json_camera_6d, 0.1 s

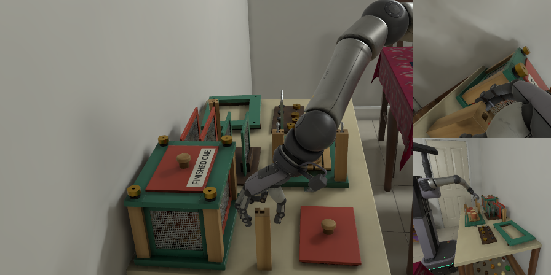R 106 154 908, 9 89 44, -99 3 14, 41, tips 12 12 104, 20 66 106, 6 66 105, -8 34 55. Base. Camera 661, -9 -89 -44
{"arm": {"position": [0.106, 0.154, 0.908], "rotation": [-0.112, 0.449, -0.886, -0.990, 0.027, 0.139], "gripper": 0.041, "thumb": [0.012, 0.012, 0.104], "index": [0.020, 0.066, 0.106], "middle": [0.006, 0.066, 0.105], "ring": [-0.008, 0.034, 0.055]}, "base": [0.000, 0.000, 0.000]}

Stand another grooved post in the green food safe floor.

{"arm": {"position": [0.106, 0.154, 0.907], "rotation": [-0.112, 0.449, -0.886, -0.990, 0.027, 0.139], "gripper": 0.033, "thumb": [0.013, 0.017, 0.104], "index": [0.020, 0.061, 0.106], "middle": [0.006, 0.062, 0.105], "ring": [-0.008, 0.034, 0.055]}, "base": [0.000, 0.000, 0.000]}
